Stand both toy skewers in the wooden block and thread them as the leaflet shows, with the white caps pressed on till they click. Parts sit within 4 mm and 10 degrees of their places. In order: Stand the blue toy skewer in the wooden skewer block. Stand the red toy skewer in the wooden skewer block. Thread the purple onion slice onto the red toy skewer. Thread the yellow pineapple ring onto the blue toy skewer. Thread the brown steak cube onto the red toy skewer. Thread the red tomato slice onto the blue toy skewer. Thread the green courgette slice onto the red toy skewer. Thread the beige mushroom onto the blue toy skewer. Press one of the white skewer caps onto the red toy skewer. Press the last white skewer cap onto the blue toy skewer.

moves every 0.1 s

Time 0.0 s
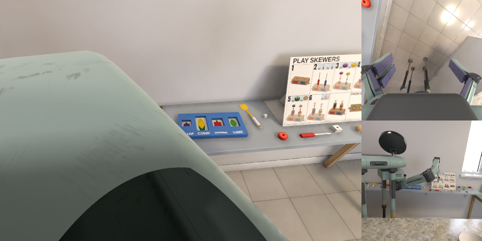C545 R612572284500600500556500417120e587540202

hold
B499501502
B496505508
B491511515
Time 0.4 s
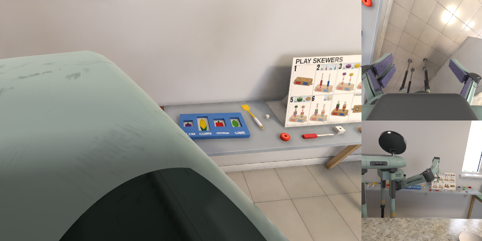C545 R612573284500600500556500417120e587540201

B486517524
B481522532
B477526538
B474531544
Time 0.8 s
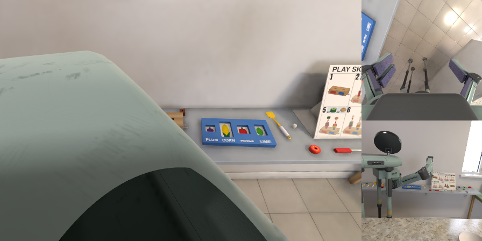C545 R612573284500600500556500417120e589540200

B470535550
B468537555
B464539559
B463541562
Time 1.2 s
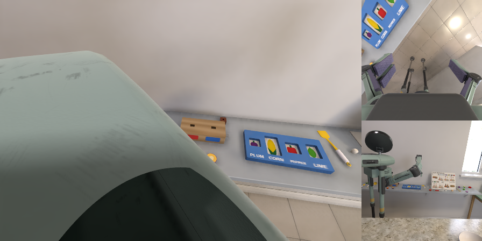C545 R612573284500600500556500417120e590540199

B462542563
B462543564
B462543564
B463541561
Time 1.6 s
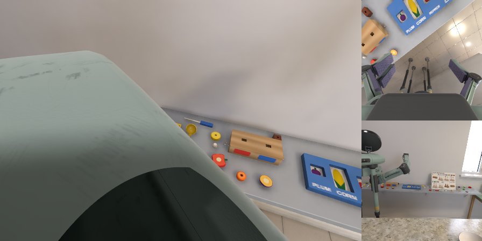C545 R612572284500600500556500417120e590540198

B464540560
B466538557
B469536552
B472532547
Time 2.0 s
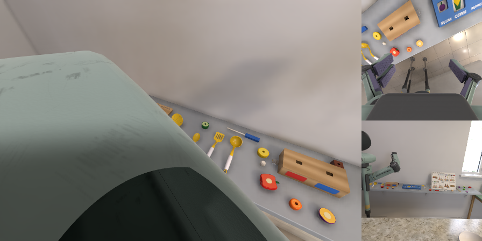C545 R612573284500600500556500417120e589540199

B476528541
B480523534
B485518526
B490513519
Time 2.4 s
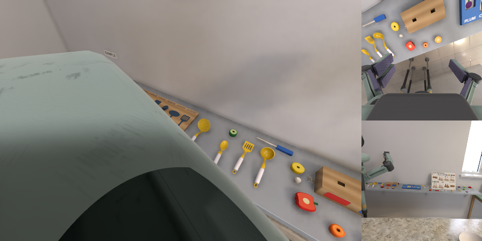C545 R613572284500600500556500417120e588540201

B494507511
hold
hold
hold
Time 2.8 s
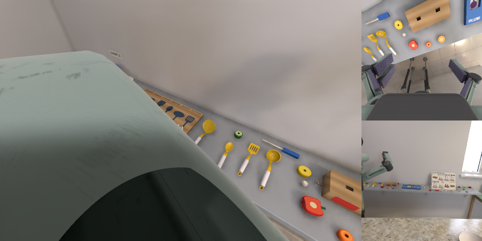C545 R612573284500600500556500417120e587540202

hold
hold
hold
hold
R500509513500507499460
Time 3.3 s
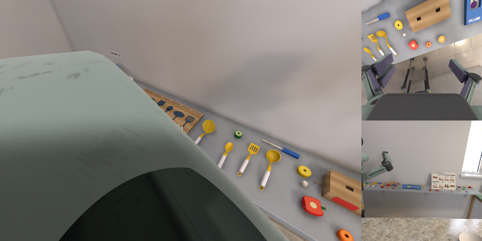C545 R612573284500600500556500417120e587540202

R499519526500515498460
R499529539500521498460
R498533544501525497460e517509532
R497535547501528496460e518512535
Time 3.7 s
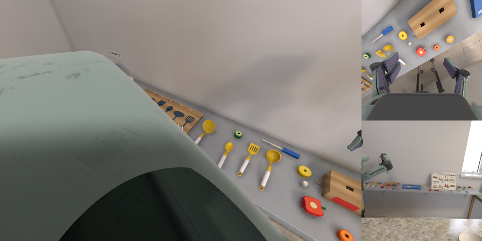C545 R612582297503600499532499405096e591540211

R495537549502529496460e516511538
R494537548502529496460e516516539
R492538547503530496466e515519539
R491539546504530496500e511515539
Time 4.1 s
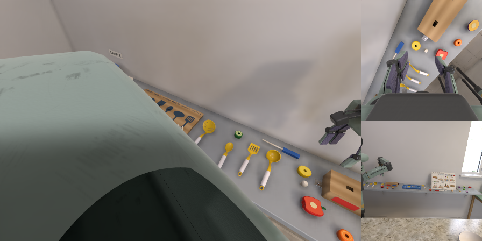C545 R610598317508600499491500400059e598547228

R491540546504530496500e506508541
R491538545504529496500
R492537544504528496500
R493531536504522497500
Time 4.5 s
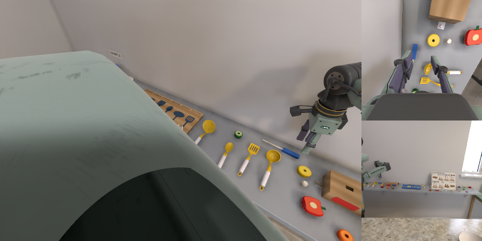C545 R606614335513599499452505412044e600550245

R495523526503516497500
R497512514502509498500
hold
R500500500
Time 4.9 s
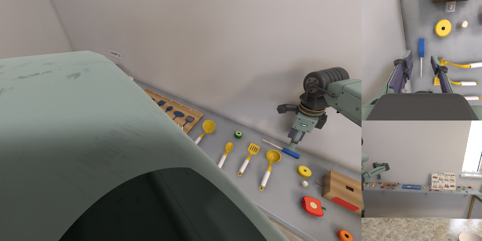C545 R605620342515599499440508421044e600552252

R500500500501500500500
R500500500
hold
hold
hold
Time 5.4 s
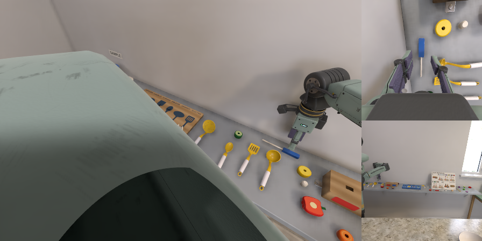C545 R605620342515599500440509421044e600552252

R500513504500501500485
R500525507500502500500
R499532507
R500528503500501500500
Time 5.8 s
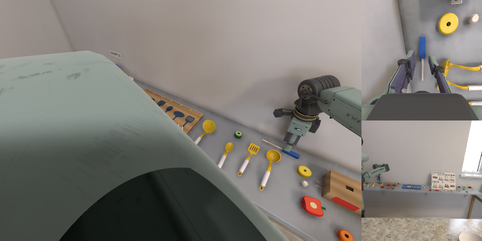C545 R605628344515599499438509422029e600556255

R499522501
R500516500
R500508500
hold
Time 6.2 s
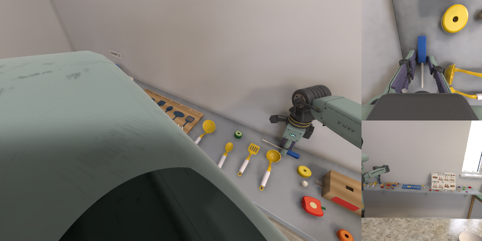C545 R605634344515599499438509422029e601559256

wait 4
R500502500500500500471
hold
hold
R500502500
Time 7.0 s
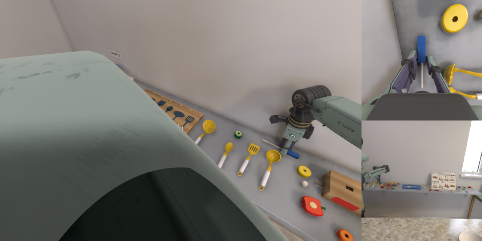C545 R605634344515599499438508422018e601560256

hold
hold
hold
hold
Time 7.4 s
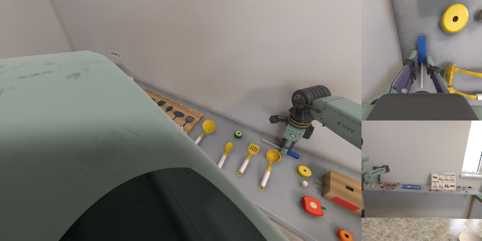C545 R605634344515599499438509422017e601560256

R500495500
R500483500
R501474500
R501473499
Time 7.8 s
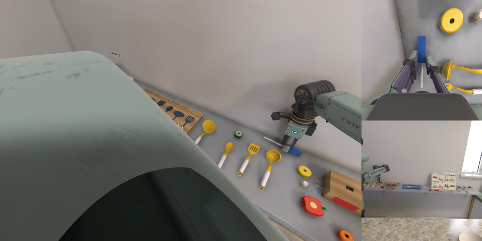C545 R605629344515599499438509422017e601557255

R503474493503503498500
R507472485508508495500
R513468475514512492500e502491449
R518465467519515491500e502500434
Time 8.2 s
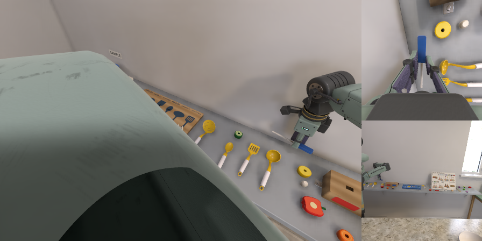C545 R608617338522597508432521430017e600551243

R522467463522516491500
R525469460523516491500
R527474459524515492500
R531480457525514493500
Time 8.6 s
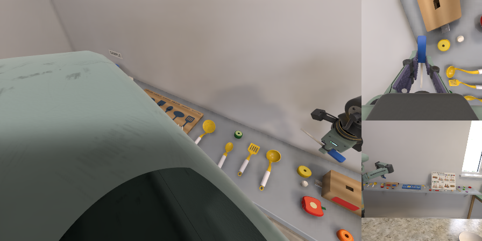C545 R617604322538587532424549458017e597552212

R534489457526513494500
R537497457527513494500
R536503460527513496500
R536508462529514499500
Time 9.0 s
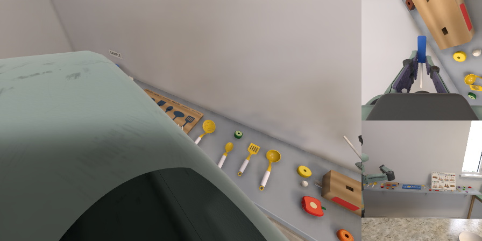C545 R632602305552567553423564495017e586568184

R531509468529514502500
R526509473529514505500
R522508478529514508500
R519506482529513510500
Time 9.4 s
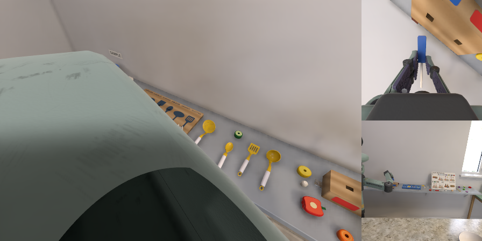C545 R643605293561546565422553535017e573596171

R515504486528511511500
R512504488528510512500
R510503489526509511500
R507502493520506509500
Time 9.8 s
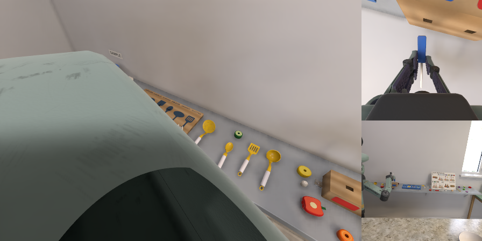C545 R648606288564529571424521561017e563620173

R504501496512503506500
hold
R501500499
hold
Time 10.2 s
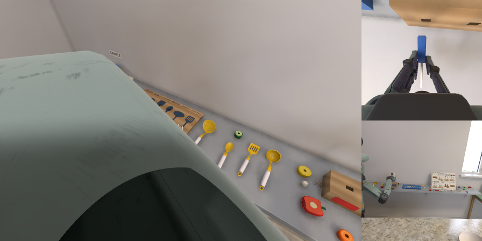C545 R649607287565525572424510565017e560625174

hold
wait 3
R498507502
R497513503499500499500
R497515503
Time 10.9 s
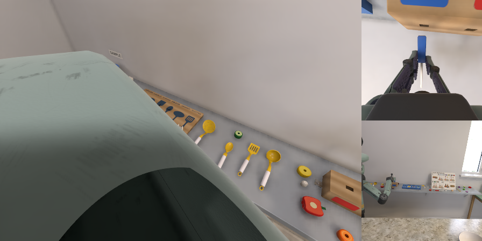C545 R649610288565525572425511565017e559627175

R498513501
R499510500
R500508500
R501504501
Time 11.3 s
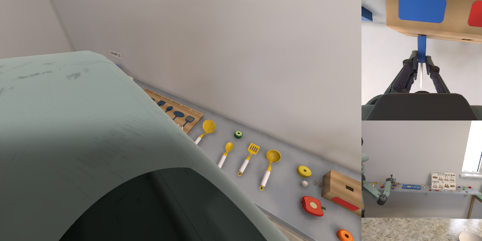C545 R648614288565525572424511565017e557629176

R500502502
hold
R500501502501500500500
R500502499505500500500
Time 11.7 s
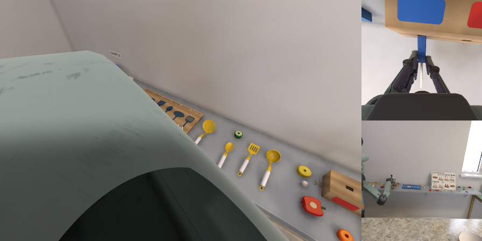C545 R648614288565525572425511565017e558630176

R500504496509499499500
R500506494512499499500e481513498
R500507494511499500500e483510498
R500504496507500500500e489506499
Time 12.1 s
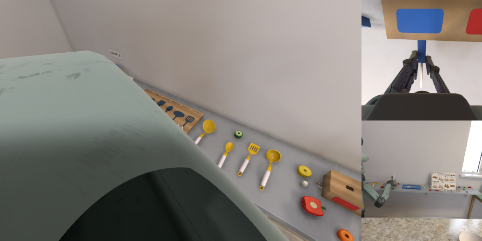C545 R648616286565513575424502565017e551634176

hold
hold
hold
R500505500
R500510500
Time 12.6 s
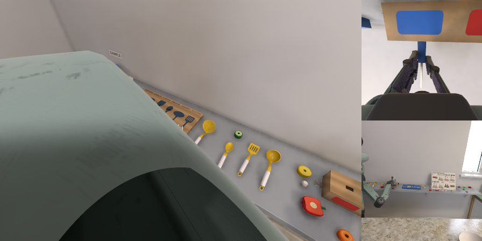C545 R648617286565513575424501565017e550635176

R500512500
R500511500
R500508501
R500506501
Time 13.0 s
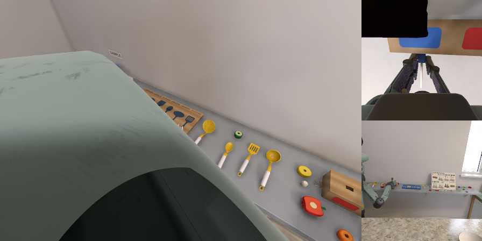C545 R648621286565512575424501565017e548637176

hold
hold
R500501500
hold
R500501500500500500526
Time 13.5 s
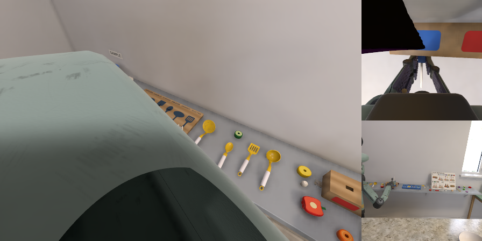C545 R648622286565512575424501565017e548637176

hold
hold
hold
hold
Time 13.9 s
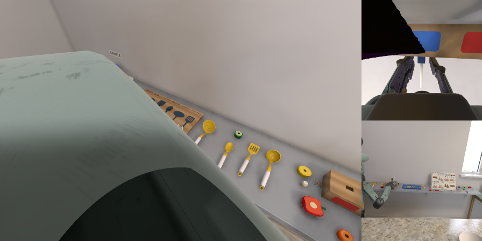C545 R648622286565512575424501565041e548637176

hold
R499499499
R493494493
R487488485
